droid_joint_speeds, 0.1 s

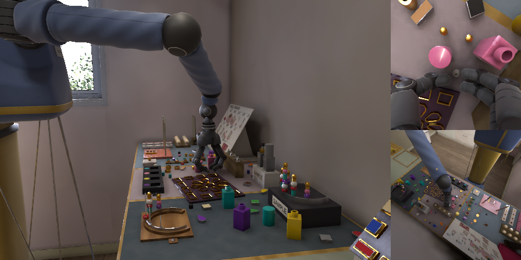R joints 83 32 -109 95 -68 -8 135, 752 -160 14, 0 -1 -100, 95 30 0, 20, tips 0 -22 158, 15 20 160, -15 20 160. Torso joints 802. Camera 384 -1392 393, 24 96 -15, 97 -24 -1

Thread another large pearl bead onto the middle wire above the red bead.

[-0.05, -0.02, -0.01, -0.05, 0.03, -0.02, -0.03, 0.87, 0.000, 0.000, 0.000, 0.000, 0.000, 0.000, 0.000, 0.000, 0.000, 0.000]
